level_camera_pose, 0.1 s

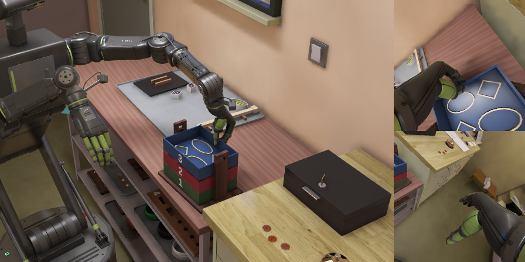R -276 834 1209, 0 100 0, 65 0 -76, 96, tips 15 -12 123, 21 106 124, 4 106 125, -13 107 122, -28 104 102. L 77 963 1450, -28 94 -21, -75 -35 -56, 1, tips 15 -39 124, 25 -55 126, 6 -56 125, -10 -43 56, -22 -41 51. Base. Camera 1108, 0 54 84, 100 0 0
R431709552500600500565500424096t500500500i500500500m500500500r500500500l500500500 L519741613472594479425465444001t500500500i500500500m500500500r500500500l500500500 B500500500

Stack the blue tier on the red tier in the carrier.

L519741613472593478425464444000t502483493i497510496m499506497
